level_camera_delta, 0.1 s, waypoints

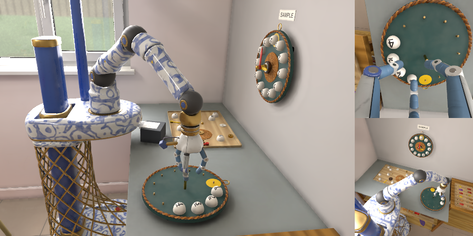R 55 526 794, 2 100 0, 28 0 96, 52, tips 0 -34 146, 30 17 146, -29 17 147. Base. Camera 660, 1 38 92, 100 -3 0

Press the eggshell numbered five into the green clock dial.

R526498571501497500501t500500500i499500500m499501500 B500500500
